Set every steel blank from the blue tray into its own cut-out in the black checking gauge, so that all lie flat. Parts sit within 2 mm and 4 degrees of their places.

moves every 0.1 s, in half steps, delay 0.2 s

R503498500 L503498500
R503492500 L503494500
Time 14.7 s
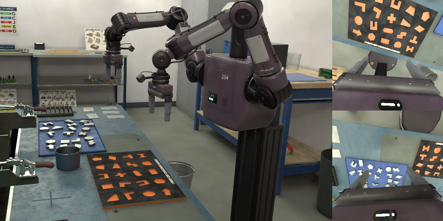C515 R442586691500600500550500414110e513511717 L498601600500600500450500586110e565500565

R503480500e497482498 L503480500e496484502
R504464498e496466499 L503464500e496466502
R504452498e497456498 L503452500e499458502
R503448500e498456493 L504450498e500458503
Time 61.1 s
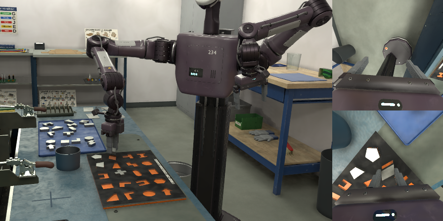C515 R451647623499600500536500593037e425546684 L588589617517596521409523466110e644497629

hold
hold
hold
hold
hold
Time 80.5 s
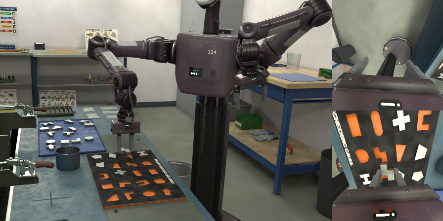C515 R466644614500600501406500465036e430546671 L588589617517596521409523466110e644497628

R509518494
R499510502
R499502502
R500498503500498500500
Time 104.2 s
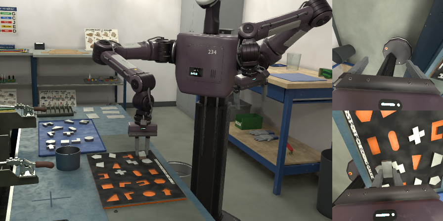C515 R484643606500600500402500479027e438549658 L588589617517596521409523466110e644497628

R524518470498488499500e532504469
R507520490e512514487
hold
R498502503
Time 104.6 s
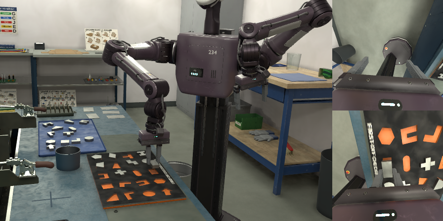C515 R494647594500600500406500465027e450548645 L588589617517596521409523466110e645497628

hold
hold
hold
hold
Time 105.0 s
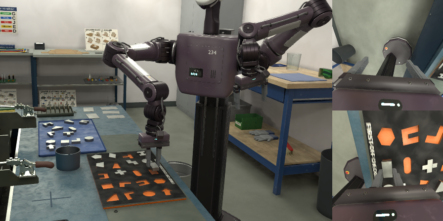C515 R494648594500600500406500465027e450548645 L588589617517596521409523466110e645497628

hold
R498498503
hold
hold
R500498503
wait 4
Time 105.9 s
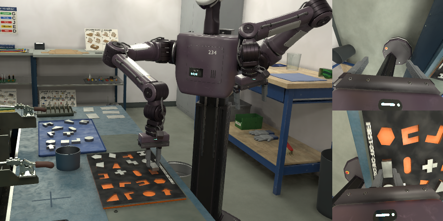C515 R494649594500600500406500465027e450548645 L588589617517596521409523466110e645497628

hold
R500506503
R499512504
R498514503
R499510502
R500510503
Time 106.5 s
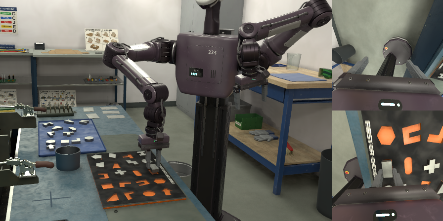C515 R494651595500600500406500465027e450549645 L588589617517596521409523466110e645497628

R500508503
R499504502
R499500502
hold
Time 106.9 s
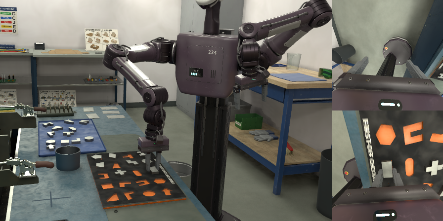C515 R493653594500600500406500465027e450551645 L588589617517596521409523466110e645497628

hold
R499500502500500500510
R499500502500500500507
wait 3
R500500503
hold
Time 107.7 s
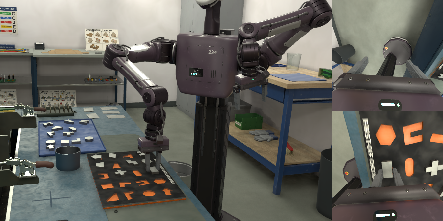C515 R493653594500600500406500465036e450551645 L588589617517596521409523466110e645497628

hold
hold
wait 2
R499482502
R494464508500500500503
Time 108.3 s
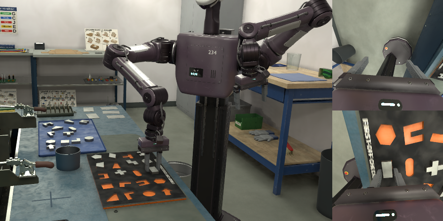C515 R493653594500600500406500465034e450551645 L588589617517596521409523466110e645497628

R478456531500502500500
R457460555500506500504
R442472576500510500500
R433484585500510500506
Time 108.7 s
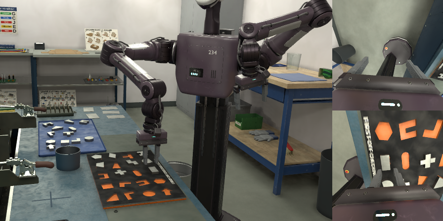C515 R490646599500600500406500466034e447547648 L588589617517596521409523466110e645497628

R432492587500510500500
R432496587500510500500
R434500588502510501500e457496593
R434500588502510501504e464496600
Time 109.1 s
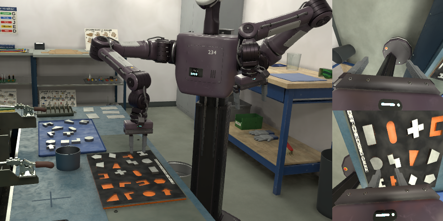C515 R473643619500600499403500474040e429545671 L588589617517596521409523466110e645497628

R432498587500510500500e471502610
R434500588500510500500e480508616
R436498587500510500500
R437498590502510501504
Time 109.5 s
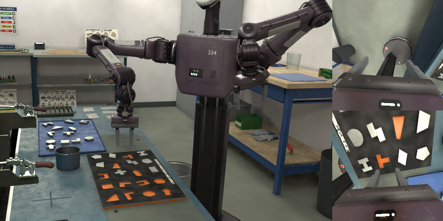C515 R460643635500600499402500481044e424545690 L588589617517596521409523466110e645498628

R438500591502510501500
R441500591500510500500
R443500592500510500500
R443500592502510501504
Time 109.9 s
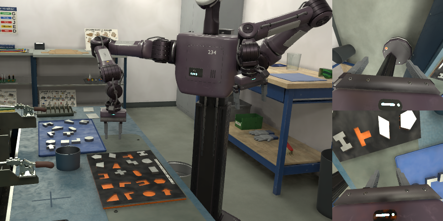C515 R446643655500600499401500489048e423549717 L588589617517596521409523466110e644497628

R444500593502510501500e549504593
R446498594500510500500e552482582
R446498597500510500500e550466571
R448498596502510501500
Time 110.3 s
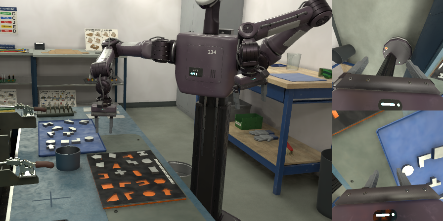C515 R432643675500600499400500496052e433553743 L587589617517596521409523466110e644497628

R449498597502510501500
R452498596500510500500
R454498597500510500500
R454498597500510503500e544490532
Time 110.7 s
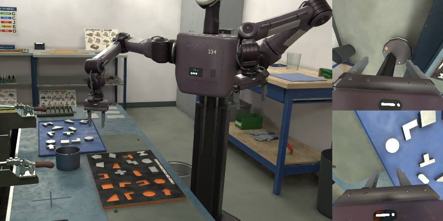C515 R419643699501600500400501505052e448546760 L587589617517596521409523466110e644497628

R454498597500512503500e538498525
R454498597500512500500e530494520
R454500600500510500500e522492514
R456504597500508500500e512490507
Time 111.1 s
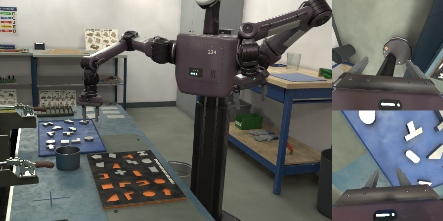C515 R408643721500600500401500513052e457544767 L588589617517596521409523466110e644497628

R458510591500510500500e505496504
R464514580502510501500e497500498
R476522550e494506498
R492526524
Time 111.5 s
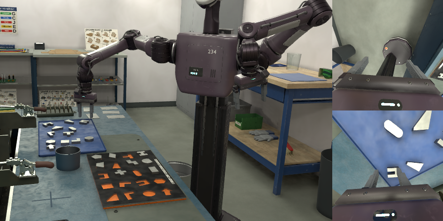C515 R398645740500600500402500520052e458543767 L587589617517596521409523466110e644497628

R498516506
R500504503
hold
hold
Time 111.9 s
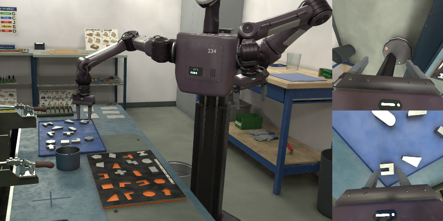C515 R396649743500600500402500521052e457544767 L587589617517596521409523466110e644496627

hold
hold
R503498500
R506498499
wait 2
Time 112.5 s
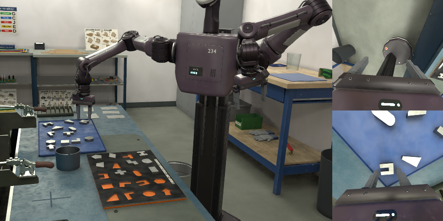C515 R396649743500600500402500521052e457544767 L587589617517596521409523466110e644496627

hold
R503508500
R504516498500502500500
R501518498
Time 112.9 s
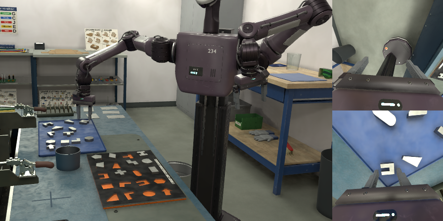C515 R397649743500600500402500521052e457544767 L587589617517596521409523466110e644496627

R502514501500500500460
R502508501499500502460
R502502501499500502460
hold
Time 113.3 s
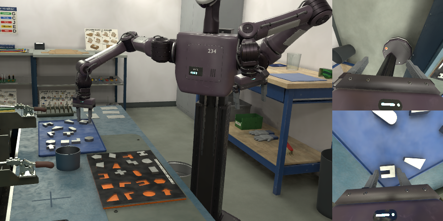C515 R397653743500600500402500522051e456545766 L587589617517596521409523466110e644496627

R503498500500500500490
R503498500500500500490
R503498500500500500490
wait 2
R502482501
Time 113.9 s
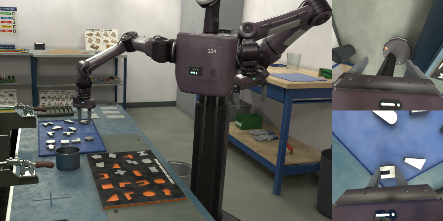C515 R397653743500600500402500522042e456545766 L587589617517596521409523466110e644496627

R505464494500502500500
R518456469500514500500e514498508
R534456440500526500500e512498507
R542466419500534500500e502488501
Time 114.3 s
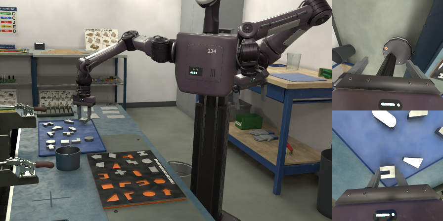C515 R398648740500600500403500526042e458544767 L587589617517596521409523466110e644497628

R547480408500538500500e489496492
R548492404498538499500
R549496402498538499500
R548496404500538500500
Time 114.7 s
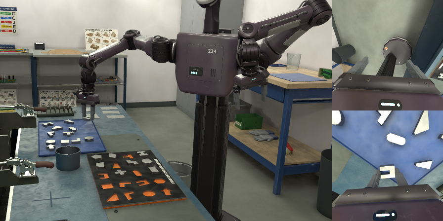C515 R408643720500600500414500551042e457544767 L588589617517596521409523466110e644497628

R550498405500538500500e453496466
R551498403498538499500e451502462
R551498403498538499500
R550498405500538500500
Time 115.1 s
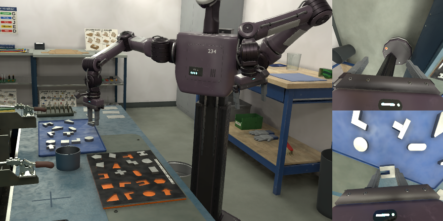C515 R418643702500600500430500571042e450544762 L587588617517596521409523466110e644497628

R551498403500540500500
R549498402499540502500
R550498405500538500500
R550496405500538500500
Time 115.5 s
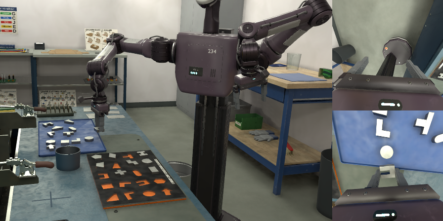C515 R429643680500600500454500589042e438547750 L587589617517596521409523466110e644497628

R549496402500538500500
R549498402498540499500
R550498405497540500500e466500386
R550496405499538502500
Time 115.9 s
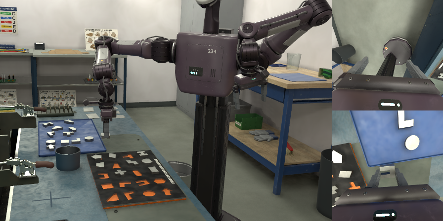C515 R441643656500600500485500599042e425550723 L587589617517596521409523466110e644497628

R548494404500538500500
R551498406500538500500
R548498407500538500500
R548498404498538499500
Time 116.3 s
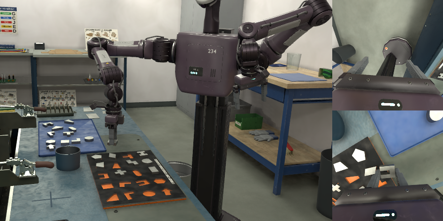C515 R450643637500600500510500599042e422549703 L588589617517596521409523466110e644496628

R548498404497538500500e529504390
R550498405500538500500e537490388
R550496405500538500500e545490397
R548494404499538502500e552498404
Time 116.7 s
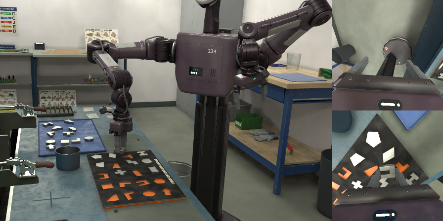C515 R462643613500600501542499591042e429549673 L588589617517596521409523466110e644497628

R548498407497538500500e561490406 Le496498495
R548498407498538499500e568488413
R547496405498538499500e580490415
R547500405499538502500e589496419 Le497498498
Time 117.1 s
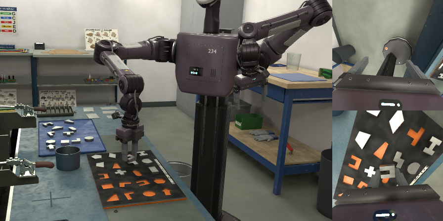C515 R473643591500600500567499574042e442547653 L588589617517596521409523466110e645497628

R546506407499536502500e597512425
R539510422499532502500e591526443
R531510441497526500500
R515518469498514499500
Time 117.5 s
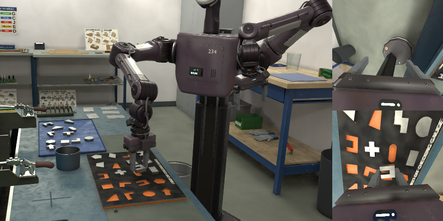C515 R483644573500600501583500556042e457548640 L588589617517596521409523466110e645497628

R503520490
R497512500
R499502504499500502500
hold
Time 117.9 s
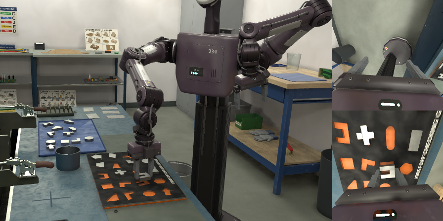C515 R486648566500600500588500548042e469553634 L588589617517596521409523466110e645497628

hold
hold
hold
R496498505
hold
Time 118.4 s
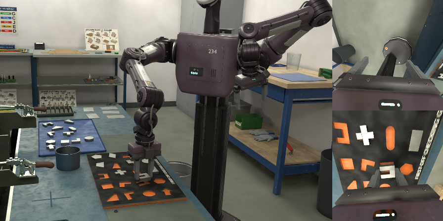C515 R486648566500600500588500548042e469553634 L588589617517596521409523466110e645497628

R496498505
hold
hold
hold
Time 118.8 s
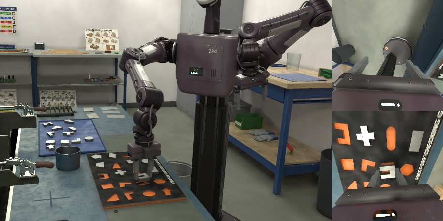C515 R485648567500600500588500548042e468553634 L588589617517596521409523466110e645497628

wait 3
R500504503500502500500
R502512504
R502514504
R499512504
R498510503
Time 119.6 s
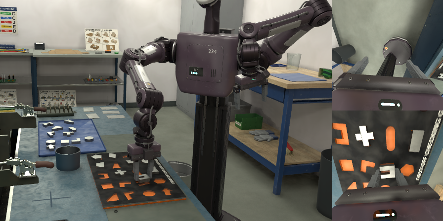C515 R486650567500600500588500547042e469554634 L588589617517596521409523466110e645497628

R498508503
hold
hold
R499500504500500500510
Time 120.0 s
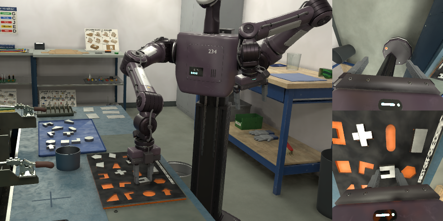C515 R486653567500600500588500547042e470556634 L588589617517596521409523466110e645497628

R499500504500500500507
hold
hold
hold
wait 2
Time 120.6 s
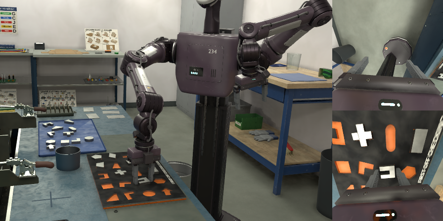C515 R486653567500600500588500547049e470556634 L588589617517596521409523466110e645497628

hold
R499482502
R497466508
R481458533
R462460559500496500497
R449468577e414468556
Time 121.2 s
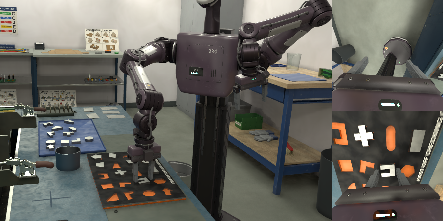C515 R485648568499600500588501547049e464552636 L588589617517596521409523466110e645497628

R444482588501496498500
R443492592501496498500
R443498592501496498496
R440498592500496500500
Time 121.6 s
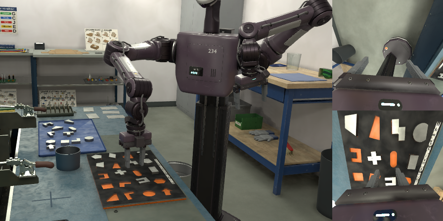C515 R475643582500600500587501549046e449547646 L588589617517596521409523466110e645496628

R440498592502496501500
R441500591503496500500e455494579
R442500589501496498496e458492585
R443498592500496500500e464494590 Le495496496
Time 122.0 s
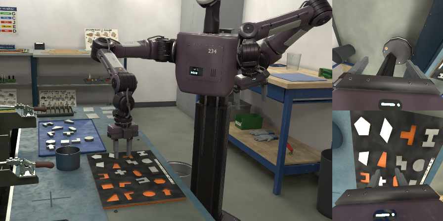C515 R460643605500600500585500552042e430545669 L588589617517596521409523466110e645497628

R444498590500496500500
R442500589500496500500
R442498589500496500497
R443500592502496501500
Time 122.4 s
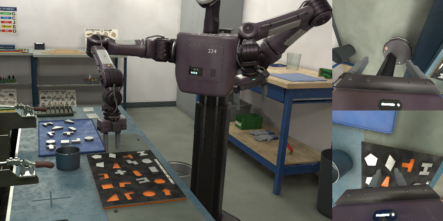C515 R447643624500600500583500555038e423545691 L588589617517596521409523466110e644497628

R443500592502496501500
R442498589500496500500
R442498589500496500497
R444498590502496501500
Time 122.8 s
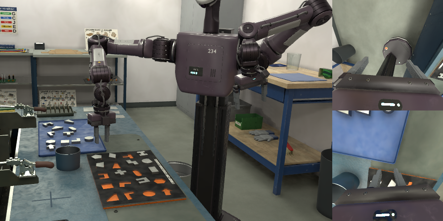C515 R435643642500600500582500557035e422547709 L588589617517596521409523466110e644497628

R444498590502496501500
R442498589500496500500
R444500588500496500500
R444500590502496501500
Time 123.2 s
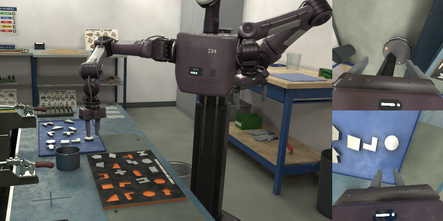C515 R420643664500600500580500560032e429550735 L587589617517596521409523466110e644497628

R444498590502496501500
R444498590500496500500e528482543 Le498500499
R442498589499496502500e525476538
R442500589500496503500e523486529
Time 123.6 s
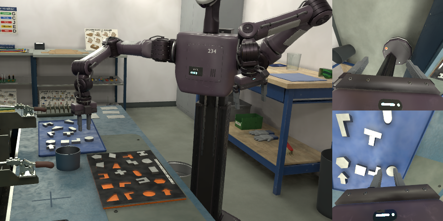C515 R409643681500600500578500563032e435551745 L587589617517596521409523466110e644496627

R445502586502496501500e516494522
R450508582500496500500
R455516571500496500500
R471522546
